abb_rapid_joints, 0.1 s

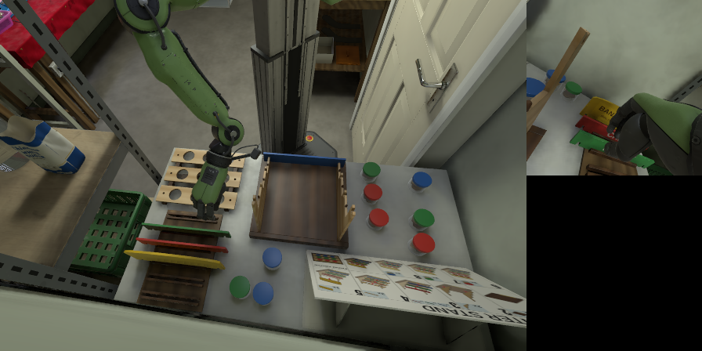R joints -56 86 104 -60 129, 300 -601 111, 6 -27 -96, 49 -83 26, 15, tips 15 32 125, 24 62 125, 6 61 126, -10 40 66. Torso joints 802. Base. Camera 624 -631 741, -44 28 -85, 61 79 -6
MoveAbsJ [-56.3,85.6,103.8,-59.6,129.5], vmax, fine, tool0;
g_MoveTo 14.7;
Set_thumb [15.4,31.8,124.6];
Set_index [24.1,61.6,125.4];
Set_middle [6.3,61.4,125.6];
Set_ring [-9.7,40.1,65.6];
Set_torso [801.5];
Set_base [0.0,0.0,0.0];

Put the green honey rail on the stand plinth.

MoveAbsJ [-57.2,85.7,96.3,-47.0,129.0], vmax, fine, tool0;
g_MoveTo 14.5;
Set_thumb [15.8,31.2,123.9];
Set_index [24.0,61.6,125.4];
Set_middle [6.2,61.3,125.6];
Set_ring [-9.7,40.7,65.8];
